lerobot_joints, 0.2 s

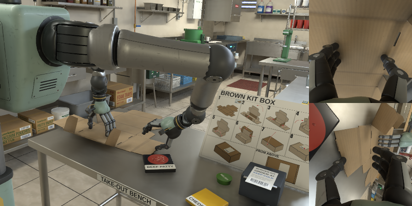R joints 84 65 -121 95 -24 37 40, 487 -240 56, 3 77 -63, 2 63 77, 66, tips 0 -46 145, 23 38 146, 0 38 147, -23 38 147. L joints 92 14 -120 91 -60 1 74, 509 60 19, 1 -1 -100, 4 100 -1, 105, tips 0 62 145, 23 -60 147, 0 -61 147, -23 -60 147. Torso joints 756. Base. Camera -472 -739 546, 85 44 -30, 47 -88 5
{"right_j1.pos": 84.3, "right_j2.pos": 64.7, "right_j3.pos": -120.9, "right_j4.pos": 94.6, "right_j5.pos": -24.0, "right_j6.pos": 37.0, "right_j7.pos": 40.0, "right_grip.pos": 52, "right_thumb_x.pos": 0.0, "right_thumb_y.pos": -46.3, "right_thumb_z.pos": 145.4, "right_index_x.pos": 23.0, "right_index_y.pos": 37.7, "right_index_z.pos": 146.4, "right_middle_x.pos": 0.0, "right_middle_y.pos": 37.6, "right_middle_z.pos": 146.6, "right_ring_x.pos": -23.0, "right_ring_y.pos": 37.7, "right_ring_z.pos": 146.6, "left_j1.pos": 91.8, "left_j2.pos": 14.2, "left_j3.pos": -119.6, "left_j4.pos": 90.9, "left_j5.pos": -60.1, "left_j6.pos": 1.2, "left_j7.pos": 74.3, "left_grip.pos": 84, "left_thumb_x.pos": 0.0, "left_thumb_y.pos": 62.2, "left_thumb_z.pos": 144.9, "left_index_x.pos": 23.0, "left_index_y.pos": -60.0, "left_index_z.pos": 147.0, "left_middle_x.pos": 0.0, "left_middle_y.pos": -60.9, "left_middle_z.pos": 147.2, "left_ring_x.pos": -23.0, "left_ring_y.pos": -60.0, "left_ring_z.pos": 147.3, "t1.pos": 755.9, "forward.pos": 0.0, "left.pos": 0.0, "turn_left.pos": 0.0}

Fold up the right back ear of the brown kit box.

{"right_j1.pos": 87.4, "right_j2.pos": 65.3, "right_j3.pos": -120.0, "right_j4.pos": 98.3, "right_j5.pos": -27.6, "right_j6.pos": 34.1, "right_j7.pos": 42.0, "right_grip.pos": 42, "right_thumb_x.pos": 0.0, "right_thumb_y.pos": -41.0, "right_thumb_z.pos": 145.4, "right_index_x.pos": 23.0, "right_index_y.pos": 38.4, "right_index_z.pos": 146.4, "right_middle_x.pos": 0.0, "right_middle_y.pos": 37.9, "right_middle_z.pos": 146.6, "right_ring_x.pos": -23.0, "right_ring_y.pos": 38.1, "right_ring_z.pos": 146.0, "left_j1.pos": 90.4, "left_j2.pos": 13.4, "left_j3.pos": -120.3, "left_j4.pos": 89.5, "left_j5.pos": -59.4, "left_j6.pos": 0.9, "left_j7.pos": 74.0, "left_grip.pos": 72, "left_thumb_x.pos": 0.0, "left_thumb_y.pos": 46.6, "left_thumb_z.pos": 147.1, "left_index_x.pos": 23.0, "left_index_y.pos": -55.4, "left_index_z.pos": 148.3, "left_middle_x.pos": 0.0, "left_middle_y.pos": -56.9, "left_middle_z.pos": 148.5, "left_ring_x.pos": -23.0, "left_ring_y.pos": -61.5, "left_ring_z.pos": 147.3, "t1.pos": 754.8, "forward.pos": 0.0, "left.pos": 0.1, "turn_left.pos": 0.0}
